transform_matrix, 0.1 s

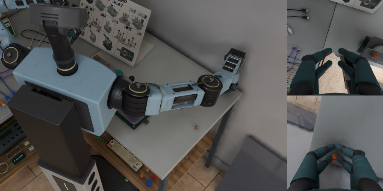R 539 -496 25, 1 0 -100, -4 100 0, 0, tips 18 -8 130, 19 7 129, -19 11 131, -19 -14 131. L 346 211 260, 0 0 -100, 0 -100 0, 14, tips 19 15 131, 19 -15 131, -19 -15 131, -19 15 131. Base. Camera -469 -499 1230, 54 24 -81, 40 -92 0
right matrix: -0.999 -0.041 0.006 0.539 -0.041 0.999 -0.001 -0.496 -0.006 -0.001 -1.000 0.025; gripper: 0.000; thumb: 0.018 -0.008 0.130; index: 0.019 0.007 0.129; middle: -0.019 0.011 0.131; ring: -0.019 -0.014 0.131
left matrix: 1.000 -0.004 -0.004 0.346 -0.004 -1.000 0.002 0.211 -0.004 -0.002 -1.000 0.260; gripper: 0.014; thumb: 0.019 0.015 0.131; index: 0.019 -0.015 0.131; middle: -0.019 -0.015 0.131; ring: -0.019 0.015 0.131
base: 0.000 0.000 0.000

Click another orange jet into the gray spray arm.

right matrix: -0.975 -0.223 0.005 0.526 -0.223 0.975 0.001 -0.467 -0.005 0.000 -1.000 0.054; thumb: 0.018 0.014 0.116; index: 0.019 -0.024 0.106; middle: -0.019 -0.026 0.106; ring: -0.019 0.024 0.107
left matrix: 1.000 -0.004 -0.003 0.346 -0.004 -1.000 0.001 0.211 -0.003 -0.001 -1.000 0.260
